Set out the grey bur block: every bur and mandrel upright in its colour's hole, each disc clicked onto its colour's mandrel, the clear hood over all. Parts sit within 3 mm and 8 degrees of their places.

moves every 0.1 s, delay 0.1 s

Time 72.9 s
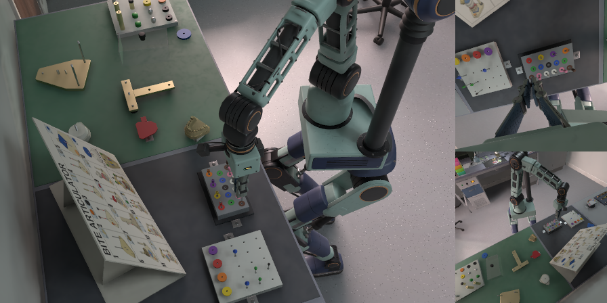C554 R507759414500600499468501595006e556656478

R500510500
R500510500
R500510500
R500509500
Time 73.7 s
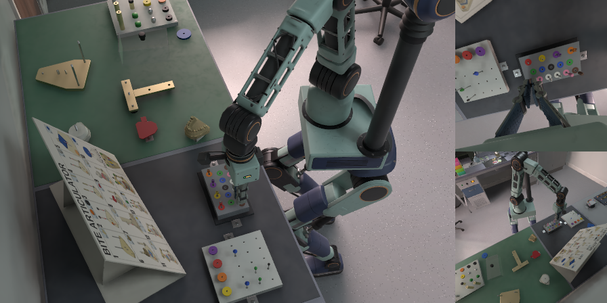C554 R507766414500600499468501595006e555657477

R500500500500500500510
R500500500500500500506
hold
hold
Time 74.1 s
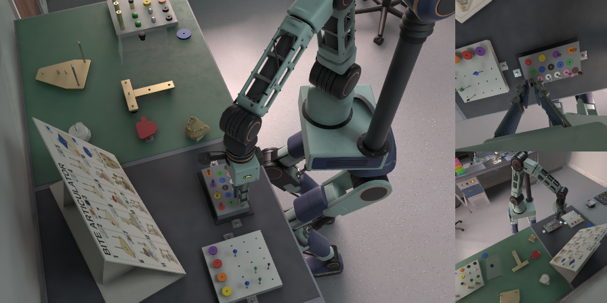C554 R507766414500600499468501595012e555657477

R500495500
R500485500
R502480493
R506482481
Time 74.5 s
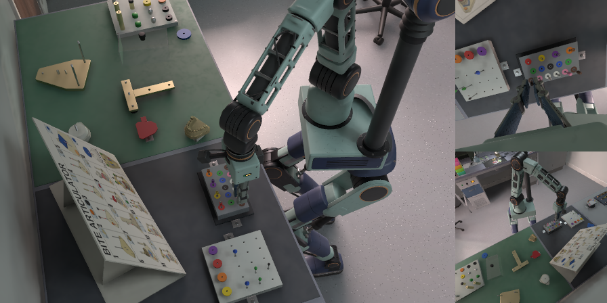C554 R507762414500600499468501595012e556656478

R510489467
R513497459
R515502455
R515503454
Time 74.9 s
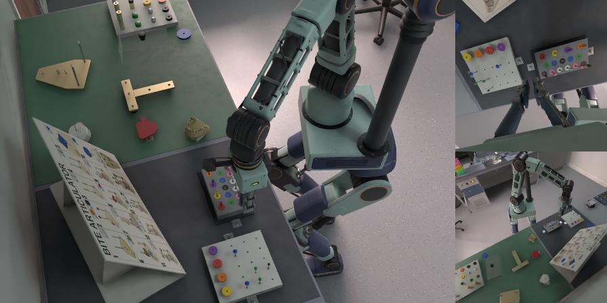C554 R512758399500600500468500595012e553659469

R515502454
R515502454
R514505459
R511508467
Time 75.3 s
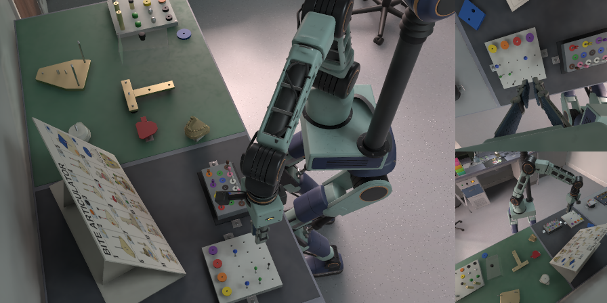C554 R519759380501600500468500595012e550665456

R507510477
R503512488
R501510496
hold
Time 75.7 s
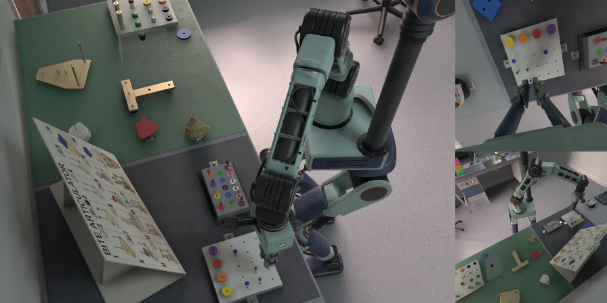C554 R522764371501600500468500595012e549669451

hold
hold
hold
R500505500
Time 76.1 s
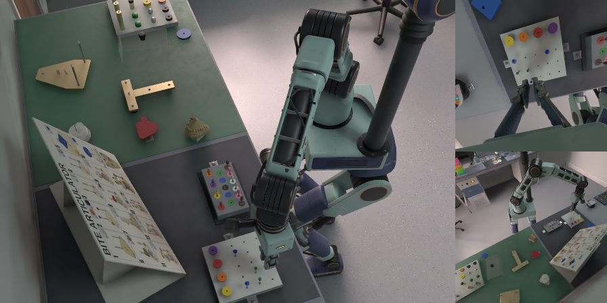C554 R522764371501600499468501595012e549668451

R500509499499500501500
R500511499
R500510500
R499507500
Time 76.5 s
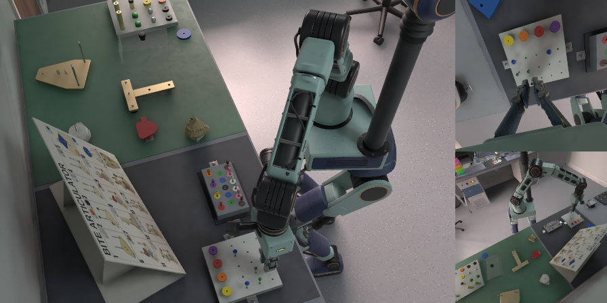C554 R523768371500600499468501595012e549669450

R500504500
hold
hold
R500500500500500500488
hold
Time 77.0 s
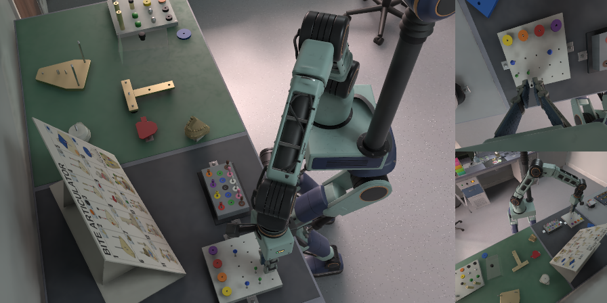C554 R522769371500600499468501595012e549669450

hold
hold
hold
hold
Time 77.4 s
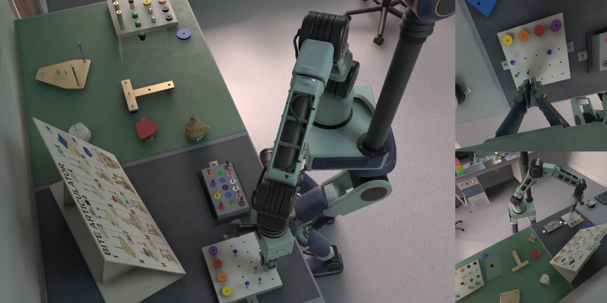C554 R522769371500600499468501595004e549669450

R500498500
R500491500
R500482500
R500472501
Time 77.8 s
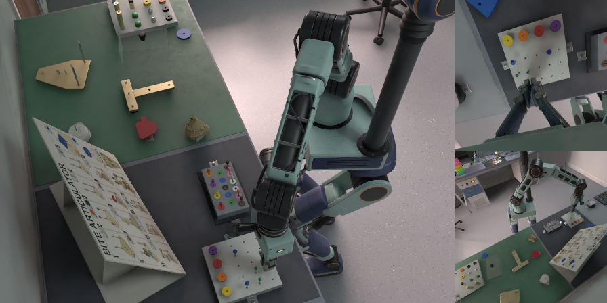C554 R522767371500600499468501595004e549668451

R498464503
R492467517
R486477532
R481488543
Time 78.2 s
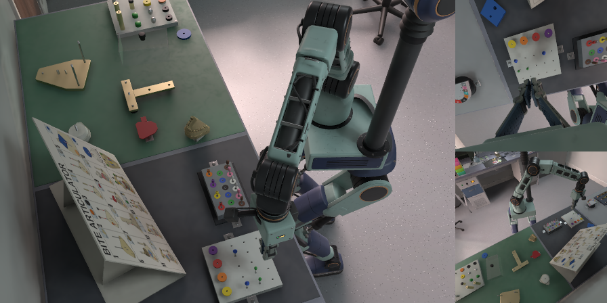C554 R520753376499600498468501595004e551663459

R480496546501500499500
R479500548
R479501548
R480500547
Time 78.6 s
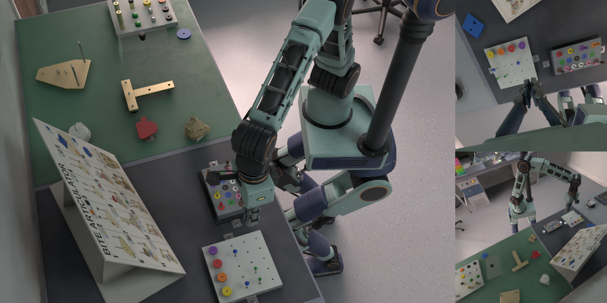C554 R510751396500600498468502595004e553658472

R480500548
R479500548
R480501546
R484509537
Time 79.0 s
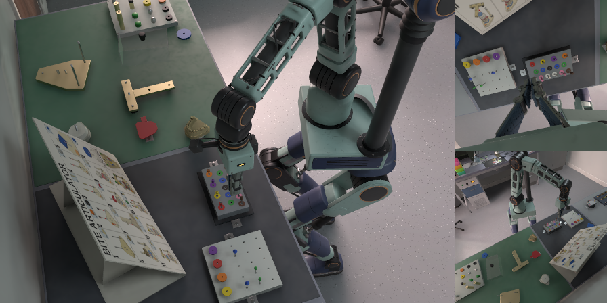C554 R501751417500600498468502595004e556655481

R489517527
R493519514
R498515504
R500508500
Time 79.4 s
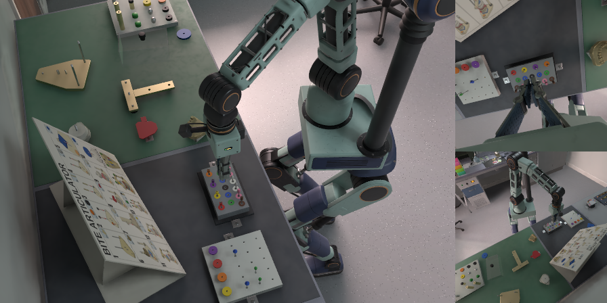C554 R496758426500600499468501595004e555655482

hold
R500500500
hold
R501501500
R501504499
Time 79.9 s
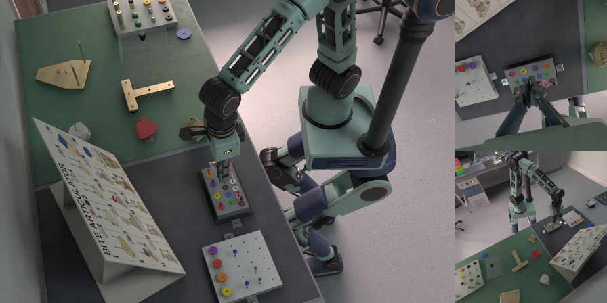C554 R496759426500600499468501595004e555655482

R500508499501500500500
R500511499
R500511499
R500510500
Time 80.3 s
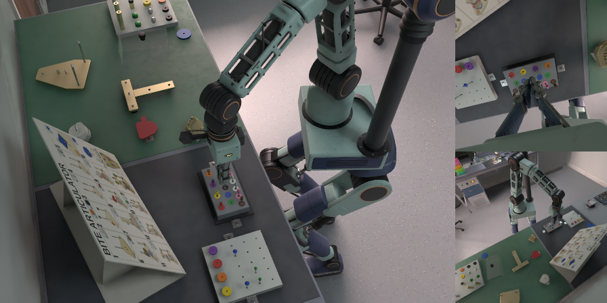C554 R496763426500600500468500595004e554656480

R500510501
R500509500
R500507500
R500504500
